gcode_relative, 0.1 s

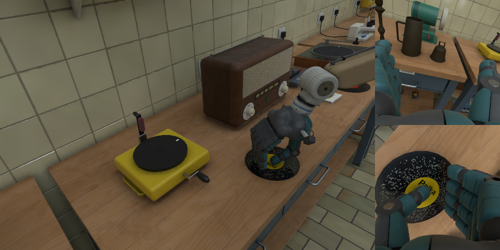R 228 -415 39, 42 2 -91, 91 5 42, 29, tips 0 -28 180, 43 27 183, 14 27 183, -14 27 183, -43 27 183. L 565 333 149, 70 -71 -7, -67 -69 27, 156, tips 0 97 180, 43 -93 183, 14 -93 183, -14 -93 183, -43 -93 183. Camera 422 196 559, 8 -84 -53, -100 -3 -9

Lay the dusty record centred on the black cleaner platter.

T1 G91 G1 X-5.8 Y19.8 Z0.6 A0.0 B0.0 C0.0 S40.2
T2 G91 G1 X-0.7 Y0.2 Z0.3
